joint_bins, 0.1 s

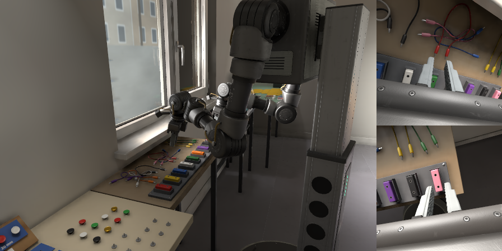R joints 7 5 -26 110 28 -98 -15, 477 -161 846, 30 7 -95, 26 -97 1, 22. L joints 8 3 -23 109 24 -97 24, 486 165 845, 30 -7 -95, 39 -90 19, 22. Torso joints 830. Base. Camera -266 983 1235, 61 -75 -27, -78 -62 -2

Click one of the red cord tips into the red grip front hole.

128 128 128 128 128 128 128 52 128 128 128 128 128 128 128 51 128 128 128 124
